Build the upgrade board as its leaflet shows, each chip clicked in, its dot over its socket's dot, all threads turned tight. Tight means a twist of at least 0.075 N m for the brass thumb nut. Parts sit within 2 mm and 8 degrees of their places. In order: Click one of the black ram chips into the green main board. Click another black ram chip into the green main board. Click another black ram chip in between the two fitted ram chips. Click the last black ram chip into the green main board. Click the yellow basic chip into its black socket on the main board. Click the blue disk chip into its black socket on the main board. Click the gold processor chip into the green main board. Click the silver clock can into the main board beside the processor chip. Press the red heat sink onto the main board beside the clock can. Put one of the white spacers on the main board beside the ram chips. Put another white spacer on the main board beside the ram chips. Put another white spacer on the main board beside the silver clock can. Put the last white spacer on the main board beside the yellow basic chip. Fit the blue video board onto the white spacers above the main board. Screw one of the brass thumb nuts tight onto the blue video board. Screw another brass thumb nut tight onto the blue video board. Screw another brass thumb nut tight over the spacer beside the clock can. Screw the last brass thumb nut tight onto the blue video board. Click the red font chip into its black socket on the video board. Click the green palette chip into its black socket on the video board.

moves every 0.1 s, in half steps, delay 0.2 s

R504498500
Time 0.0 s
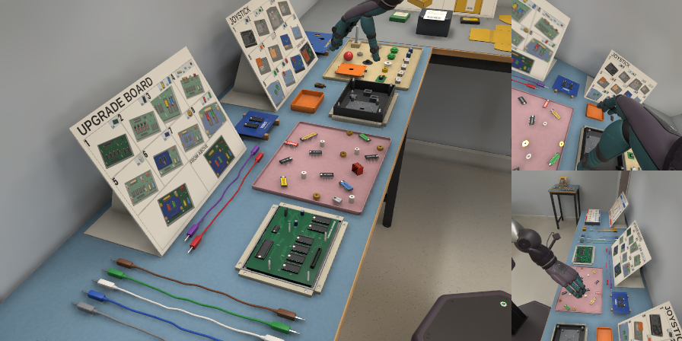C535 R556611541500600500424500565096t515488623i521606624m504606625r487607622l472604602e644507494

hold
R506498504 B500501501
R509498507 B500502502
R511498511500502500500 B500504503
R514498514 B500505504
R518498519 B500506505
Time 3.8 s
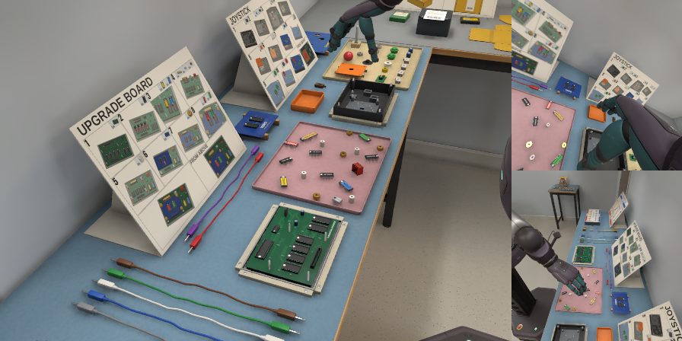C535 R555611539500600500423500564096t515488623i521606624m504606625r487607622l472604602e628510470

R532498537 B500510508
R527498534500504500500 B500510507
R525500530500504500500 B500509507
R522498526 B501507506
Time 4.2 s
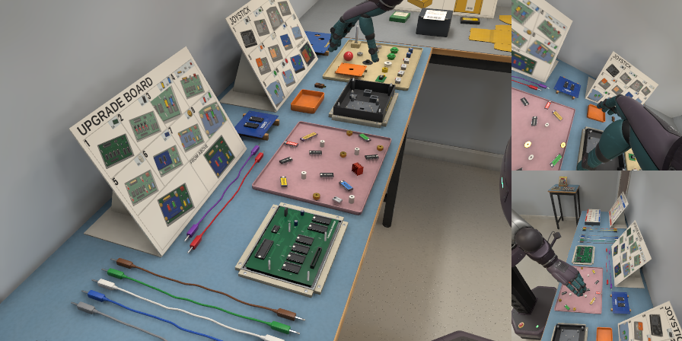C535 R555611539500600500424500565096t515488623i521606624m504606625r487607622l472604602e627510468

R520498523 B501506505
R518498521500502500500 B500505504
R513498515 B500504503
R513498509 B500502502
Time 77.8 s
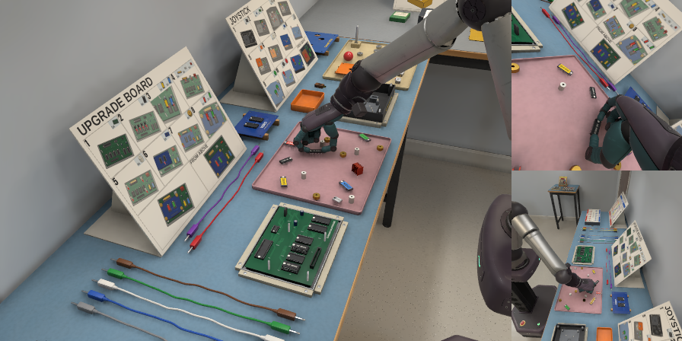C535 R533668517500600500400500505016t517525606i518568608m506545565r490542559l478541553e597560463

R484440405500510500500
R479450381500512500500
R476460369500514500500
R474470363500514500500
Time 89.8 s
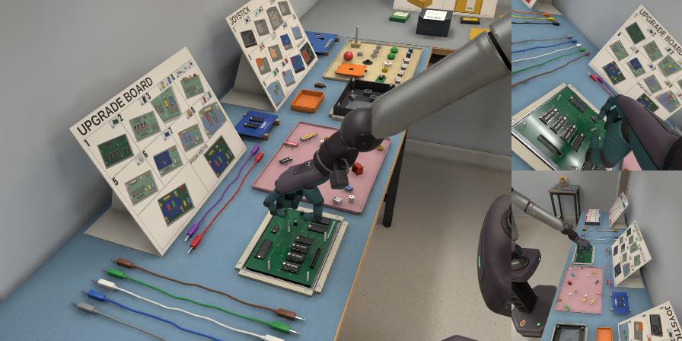C535 R514656443501600499402501520023t517521607i516574608m506543573r490540565l478539557e609549428

R501488620500460502500l500500501
R502492628500458502500
R502496634500458502500
R503502638500456502500l501500501
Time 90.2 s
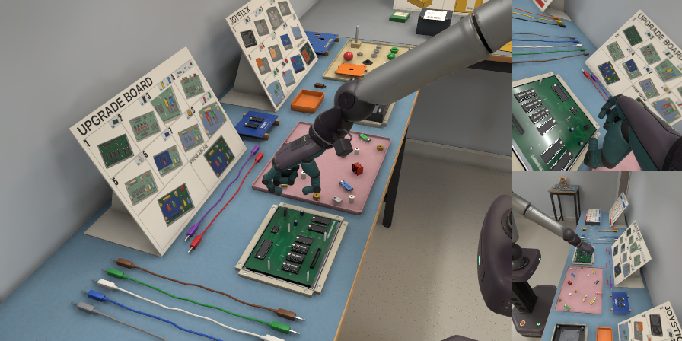C535 R514654463500600499400500497024t517519607i516574608m506543574r490540566l478540559e607551440

R503506640500456502500
R503512640500456502500
R502520636500456502500
R504528630500460502500
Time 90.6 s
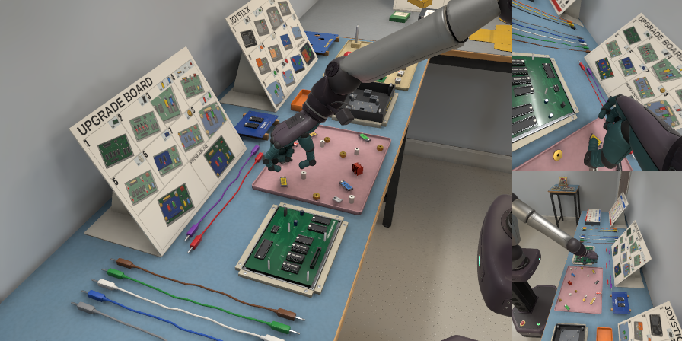C535 R514655483500600499403500476024t517519607i516574608m506543574r490540566l479540559e600556454

R503538618500462500500
R504544594500470500500
R502550564500480500500
R502544536500488500500
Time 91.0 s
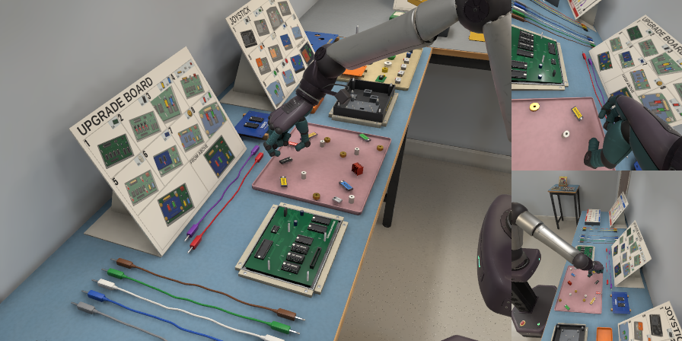C535 R514659503500600499411500455024t517519607i516574608m506543574r490540566l479540559e593565470

R501532516
R502518506
hold
R502502500
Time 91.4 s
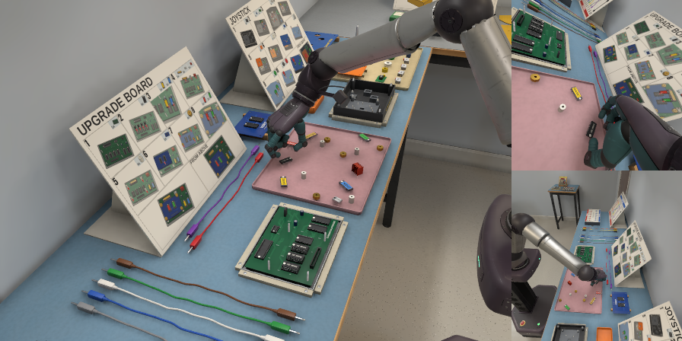C535 R514667510500600499415500448024t517519607i516574608m506543574r490540566l479540559e590570475

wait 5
R500500498
hold
hold
R502498498
hold
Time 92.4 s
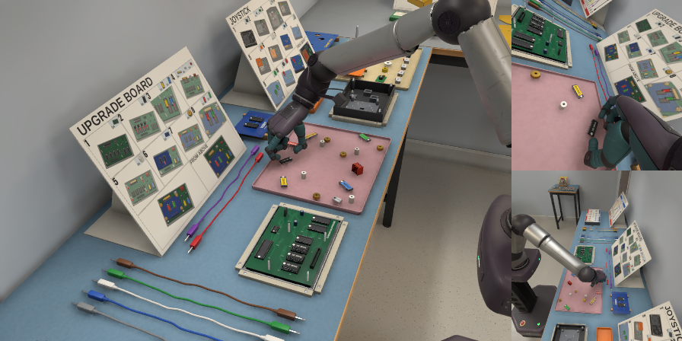C535 R514667510500600499415500448024t517519607i516574608m506543574r490540566l479540559e590571475

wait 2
R502500498
R502504500
R502510500502498502500
R502512500
R502514498
R500514498
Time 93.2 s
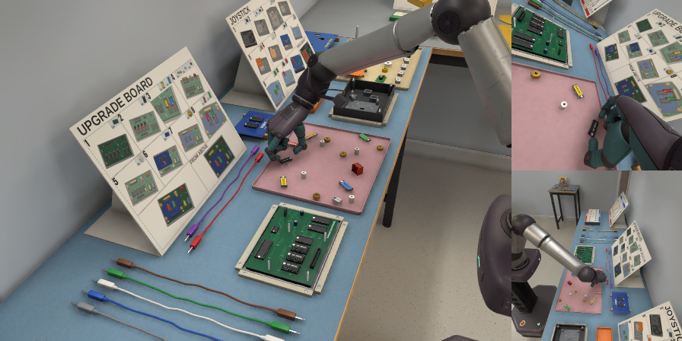C535 R514668510500600500415500448024t517519607i516574608m506543574r490540566l479540559e590571476

R500514498
R500510500
R502506500
hold
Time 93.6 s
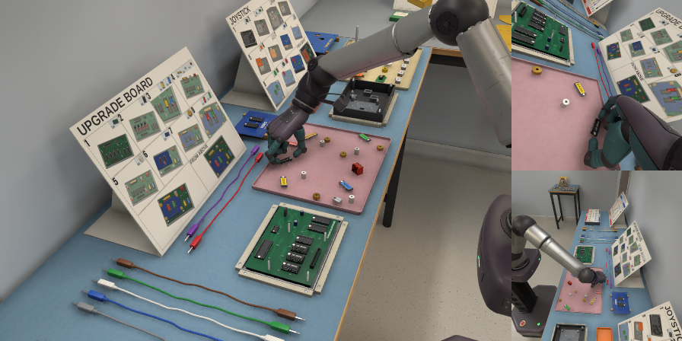C535 R514670510500600500415500447024t517519607i516574608m506543574r490540566l479540559e590572476

hold
Rt500501500i500498500
Rt500504500i501495500
Ri501495500
Ri501495500
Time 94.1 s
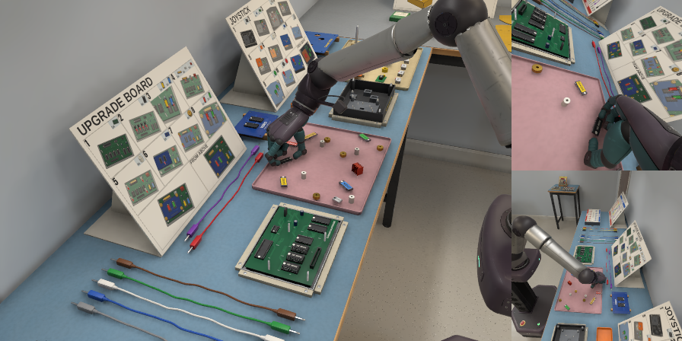C535 R514671510499600500415500447024t517520607i516573608m506543574r490540566l479540559e590572477

Rt500503500i500495500
Rt500503500i500495500
Rt500499499i500499499
Rt500502499i500497498m500500498r500500498l500500498
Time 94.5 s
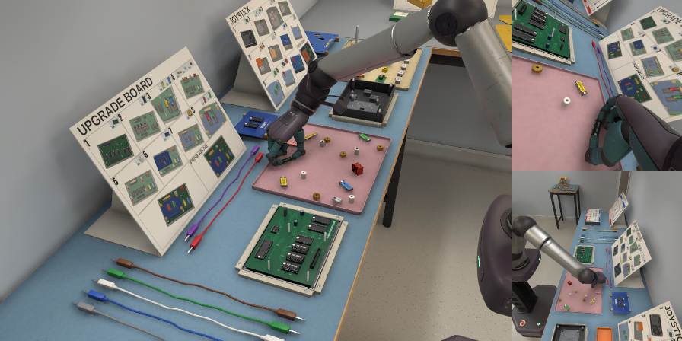C535 R514671510499600500415500447017t517524607i517567608m506543574r490540566l479540559e590572477

Rm500500497r500500497
Rt501504499i501496499m500500497l500500497
Rm500500497r500500497
Rm500500497r500500497l500500498
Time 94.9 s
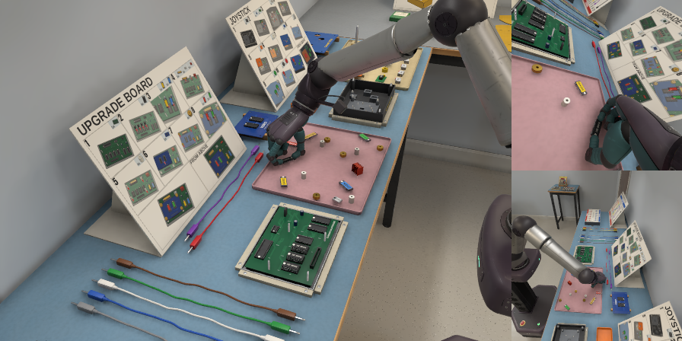C535 R514671510499600500415500447016t517524606i517567607m506544571r490540564l479540557e590572477

Rt500502499m500500497r500500497l500500498
Rm500500497r500500497l500501498
hold
Rt499502499i500495498m500501498r500501498l500501498
R502488498
